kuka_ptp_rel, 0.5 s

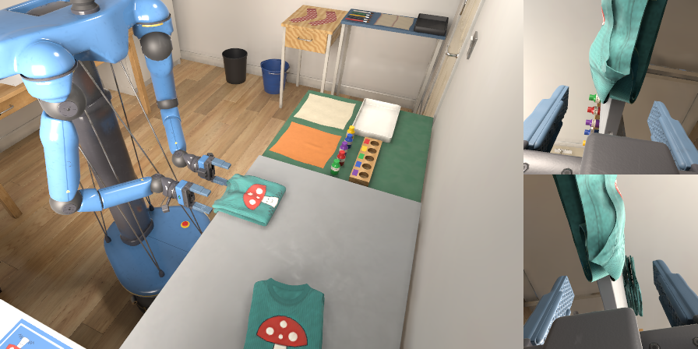R joints -58 -25 105 -93 -58 10, 403 -55 7, 100 0 -4, 4 0 100, 88. L joints -48 -31 109 -98 -49 14, 402 107 7, 100 0 -4, -4 0 -100, 88. Torso joints 574. Base. Camera 934 -771 958, -29 67 -68, 92 40 1

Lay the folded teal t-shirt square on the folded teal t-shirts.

R: PTP_REL {A1 0.99, A2 0.46, A3 -0.89, A4 -0.47, A5 0.95, A6 0.58}
L: PTP_REL {A1 1.06, A2 0.51, A3 -0.96, A4 -0.76, A5 0.96, A6 0.80}
